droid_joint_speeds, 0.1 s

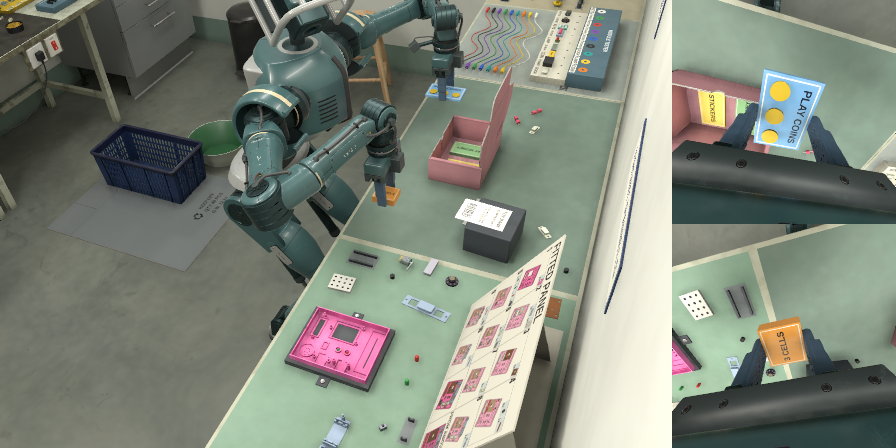R joints 99 64 -78 129 102 -100 66, 349 -238 147, 7 1 -100, 0 100 1, 46. L joints 94 64 -73 128 101 -104 66, 350 241 147, 7 1 -100, 0 100 1, 63. Torso joints 282. Base. Camera 746 -1289 1082, -33 66 -67, 91 40 -6

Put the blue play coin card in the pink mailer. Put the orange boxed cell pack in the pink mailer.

[0.00, -0.01, 0.00, 0.00, 0.00, 0.00, 0.01, 0.61, 0.00, 0.01, 0.00, 0.00, 0.00, 0.01, -0.01, 0.45, 0.000, -0.095, 0.164, -0.01]
